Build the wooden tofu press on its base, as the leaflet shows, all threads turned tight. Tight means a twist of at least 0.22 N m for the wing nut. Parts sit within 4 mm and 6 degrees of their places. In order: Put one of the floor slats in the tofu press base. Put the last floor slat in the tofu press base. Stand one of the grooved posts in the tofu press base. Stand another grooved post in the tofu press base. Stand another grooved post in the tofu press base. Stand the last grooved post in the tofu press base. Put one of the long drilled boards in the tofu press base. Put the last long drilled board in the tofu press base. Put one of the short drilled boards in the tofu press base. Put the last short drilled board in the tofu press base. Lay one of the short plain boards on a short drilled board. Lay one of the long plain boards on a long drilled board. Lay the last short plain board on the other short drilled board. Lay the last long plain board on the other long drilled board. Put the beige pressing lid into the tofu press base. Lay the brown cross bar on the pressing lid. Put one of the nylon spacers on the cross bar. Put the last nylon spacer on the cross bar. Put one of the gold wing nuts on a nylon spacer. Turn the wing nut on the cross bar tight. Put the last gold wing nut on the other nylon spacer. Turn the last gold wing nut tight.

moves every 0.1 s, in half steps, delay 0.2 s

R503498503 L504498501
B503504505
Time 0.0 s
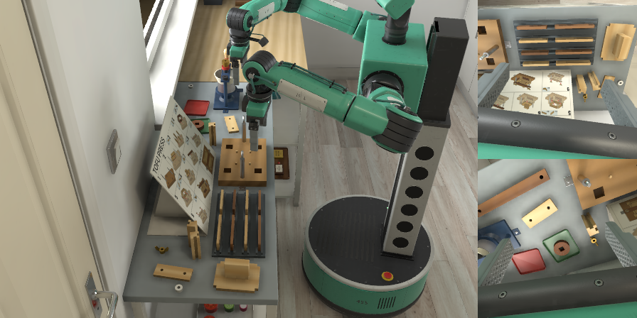C539 R502735668500600500477500403110e552692746 L516714543501600500477500403110e598680506

B509515518
B517529533
R496502489 B522540544
B524544548
B522541545
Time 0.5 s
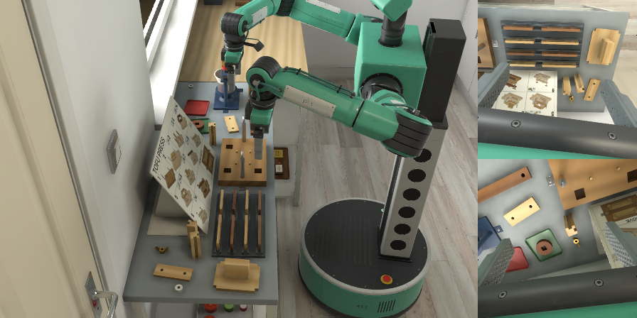C539 R495735652500600499484499401110e542692735 L518714528501600499484499401110e601681499

B518531535
B510517521
hold
hold
hold
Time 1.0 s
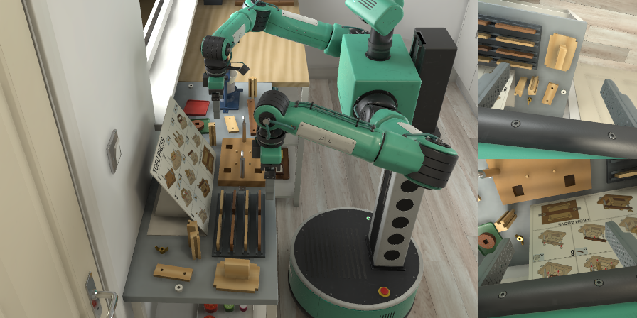C539 R484735616500600500497500400110e517692704 L522715496501600500497500400110e610680478

hold
hold
L500500498
hold
hold
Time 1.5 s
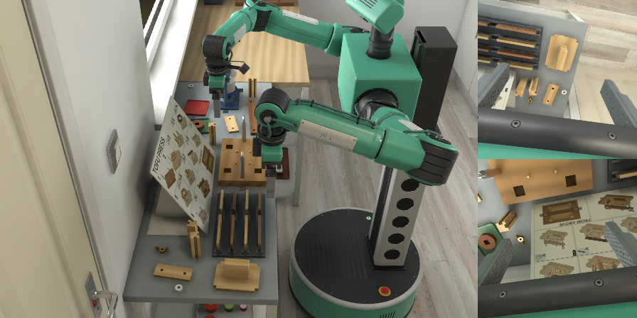C539 R484735617500600500497500400110e517692703 L522715497501600500496500400110e610681478

hold
hold
hold
L502500499
L504504493502498500500
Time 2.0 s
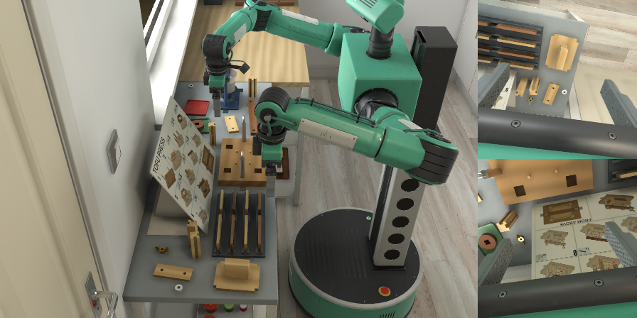C539 R484735617500600500496500400110e517692704 L522714498501600500496500400110e610680478

L503510486504496501500
L503518478505494503500e506518493
L502524474505494503500
L503530470508494502500
L500536467510492502500
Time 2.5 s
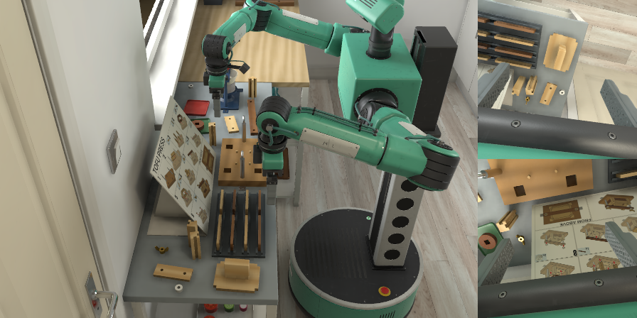C539 R484735617500600500496500400110e517692704 L522718494499600503500503400110e611684476

L498544467510492502500
L495550468510494502500
L490556471510494502500e495552486
L485564476510494502500e489564485
L480570481510496502500e480566487
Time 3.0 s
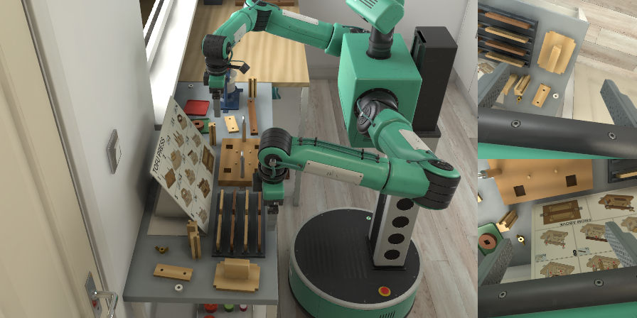C539 R484735617500600500496500400110e517692704 L521730484497599513506513401110e613695473

L476572488508498500500e474564490
L468572495508500500500e465562492
L462572503506502499500e456558494
L458570511504506499500e451554499
L455566518502508500500e446550502
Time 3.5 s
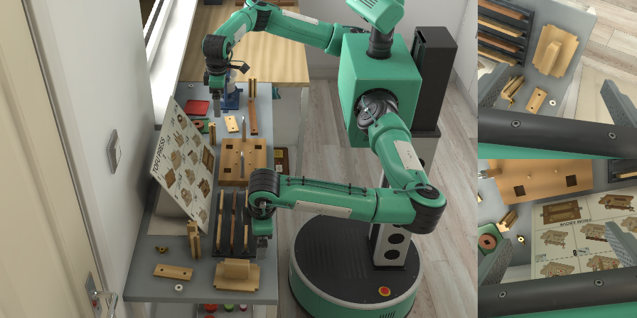C539 R484735617500600500496500400110e517692704 L513751480496597522508522403110e608711470

Re501502496 L451562523500508500500e443542505
L448554527498508500500e439534506
Re499502496 L439548531496510501500e430526510
L441542531494512501500e432514510
L448530529492512500500e435508513
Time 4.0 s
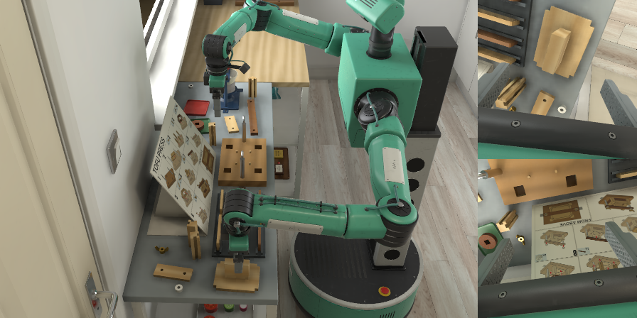C539 R484735617500600500496500400110e517692704 L499768486499597523501523403110e595722470

L453520526490512500500e439500514
L455514524487510501500e443494515
L456508520487510501500e447490516
L461504515487510501500e451486515
L465498510487508503500e457486515
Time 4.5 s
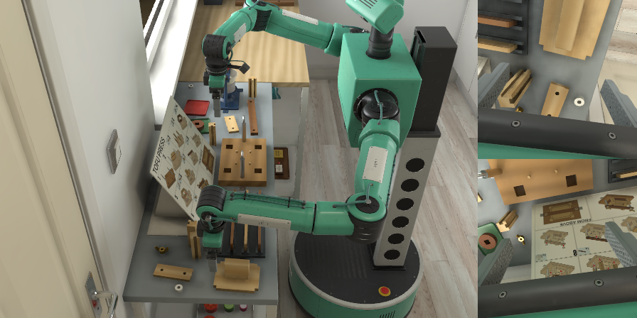C539 R484735617500600500496500400110e517692704 L484775493501599514490514402110e578723474

L469494509487506503500e462486514
Re499502496 L476492507489506502500e466484514
L482492506492506500500e474486512
L487492503492504500500e481490510
L491494502494502501500e484490508
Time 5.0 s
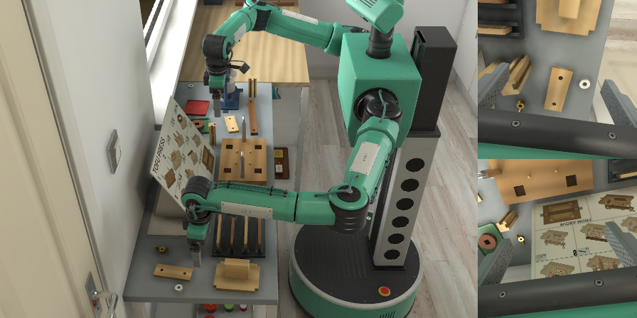C539 R484735617500600500496500400110e517692704 L475775495501600504483504402110e568719478

L496496501498502501500
L500496502
hold
hold
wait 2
L503496503
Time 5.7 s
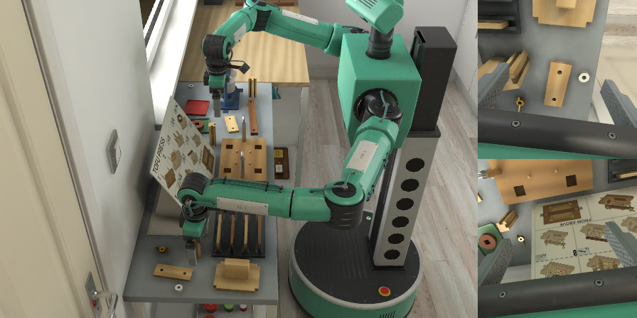C539 R484735617500600500496500400110e517692704 L473774495500600500481500402110e566717479

L505494503
hold
hold
R503500505500502500460 L501494502
R504506517500508500460 L500480502
R506514534500516500460 L493468502
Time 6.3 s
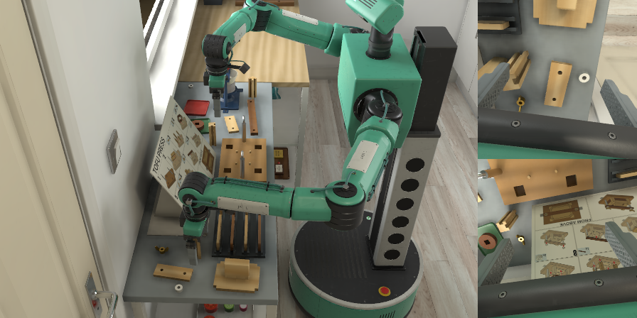C539 R484735617500600500496500400110e517692704 L474774495500600500481500402110e566717479

R508530562500532500500 L464472504
R513544585500548500500 L434492503500500500460
R513552600500554500500 L427538505498498500460
R514554604500558500460 L438580502498498501460
R516556605500560500500e529520595 L463602499500500502473e456532531
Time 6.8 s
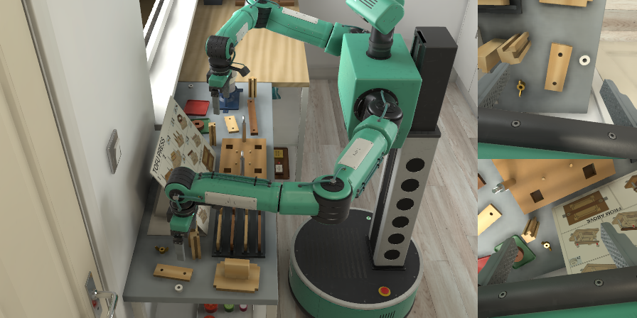C539 R486743633500600500467500405089e519695716 L463770495500600501481501402098e558716483

R517554603500558500500 L486600499
R518552605500558500500 L498576500
R516556607500558500500 L502548500
R514560604500558500500 L501520502
R514568598500554500500
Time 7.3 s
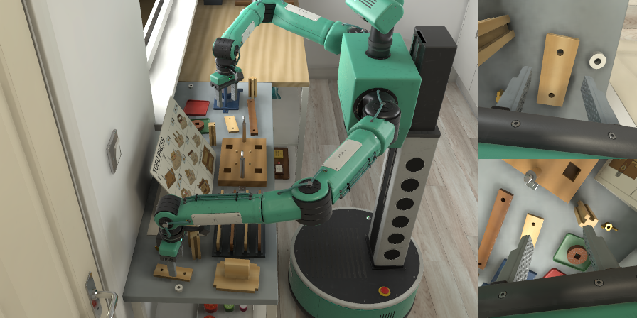C539 R490759661500600499422499437060e528701743 L456794495500600500481500402060e549724489

R513580583500546500500e538536556
R511592566500538500500e528540539
R508600543500524500500e515542522
R504598526500512500500
R502572511500506500500
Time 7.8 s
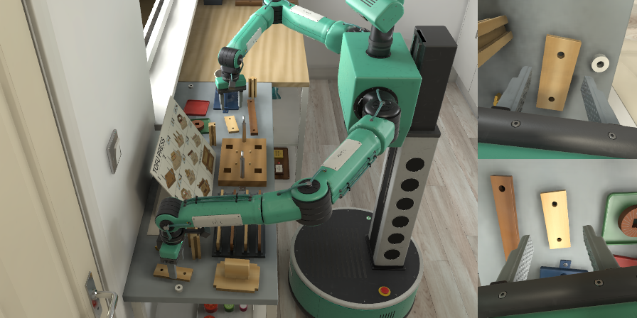C539 R493781683500600499403500477060e539711762 L456796495500600500481500402060e548725490

R501544502
R502520500
hold
R502498500
hold
